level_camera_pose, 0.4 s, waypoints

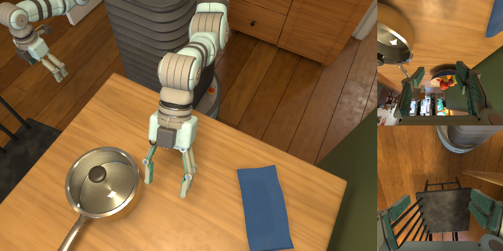R -489 789 653, 0 100 0, 87 0 -49, 120. L -49 591 194, -13 78 -61, 95 -8 -29, 70. Camera 1535, -1 88 48, 100 1 0
R378697413500600500587500451120 L488648298487578439595492471070

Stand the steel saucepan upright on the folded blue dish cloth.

L448649308466565432589499454070
